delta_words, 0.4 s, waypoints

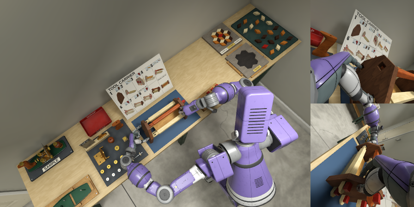R 100 1219 430, -31 86 41, -81 -1 -58, 13, tips 15 35 124, 22 63 123, 4 63 122, -10 40 66. L -169 1263 291, 76 39 52, 55 1 -83, 56, tips 15 0 124, 17 -98 126, 6 -44 64, -10 -41 58. Base. Camera 1349, -7 93 36, 100 8 0

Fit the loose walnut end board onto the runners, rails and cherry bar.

R right 1 down 7 away 2 tipright 1 close 13t504527488i499487495m501487494r500500499 L left 8 down 9 near 5 tipaway 0 open 5t499504501i498500499m500500510r500501508 B500500500
